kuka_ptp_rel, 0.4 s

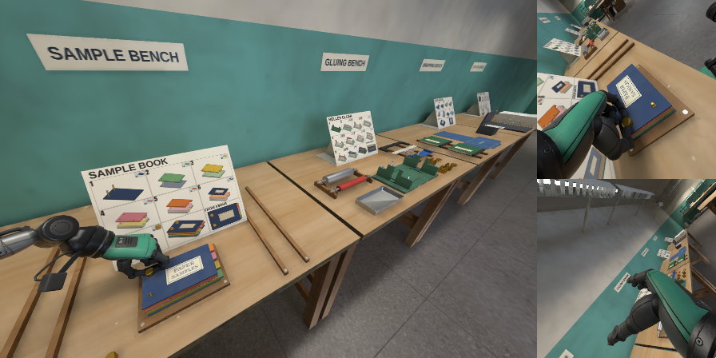R joints 45 78 66 143 81 -104 123, 202 -319 1459, 90 44 8, 41 -89 20, 96, tips 15 -12 123, 21 106 124, 4 106 125, -13 107 122, -28 104 102. L joints 97 76 -110 104 119 -46 -60, 445 269 867, 1 -1 -100, -34 94 -1, 6, tips 15 -32 107, 20 -61 108, 6 -45 70, -10 -42 62, -21 -40 56. Torso joints 260. Base. Camera 140 -9 1336, 85 -9 -53, -10 -100 1

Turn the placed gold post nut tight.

L: GRIP(0.0)
L: SET_thumb({thumb_x -2.8, thumb_y -1.9, thumb_z 0.9})
L: SET_index({index_x 2.3, index_y 1.7, index_z 0.2})
